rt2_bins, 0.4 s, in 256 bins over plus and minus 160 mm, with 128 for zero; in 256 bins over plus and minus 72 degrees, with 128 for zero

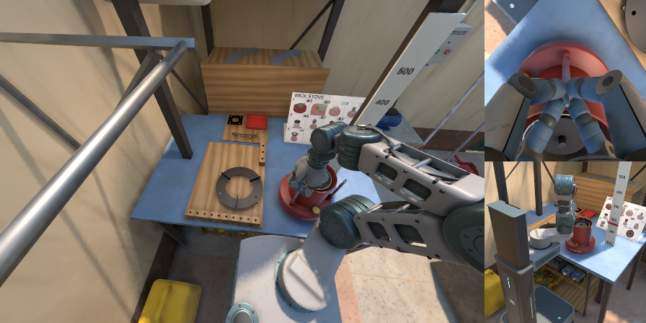R 343 -13 234, 0 0 -100, 100 6 0, 6, tips 0 -11 158, 14 0 157, 0 14 158, -12 0 157. Base. Head 7 53. Camera 13 172 793, 60 7 -79, 12 -99 0

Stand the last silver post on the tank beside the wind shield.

0 127 128 129 128 128 128 229 127 115 132 146 127 135 126 147 136 115 127 133 128 128 128 128 128
